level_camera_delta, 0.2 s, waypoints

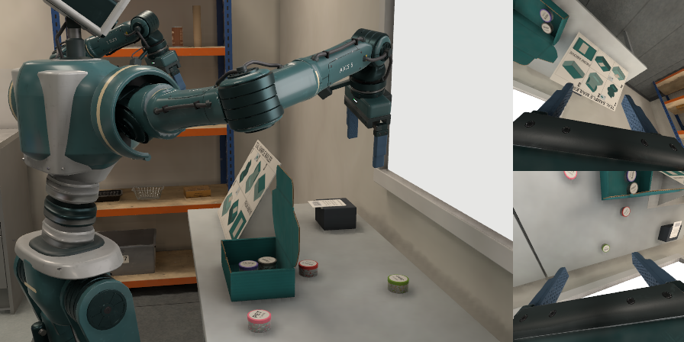R 216 213 1154, 5 93 35, -28 -33 90, 110. L -230 149 1671, 34 91 23, -57 0 82, 85. Base. Camera 1414, 0 22 98, 100 1 0

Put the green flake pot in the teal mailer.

R526537507505506503500 L500500500 B500500500
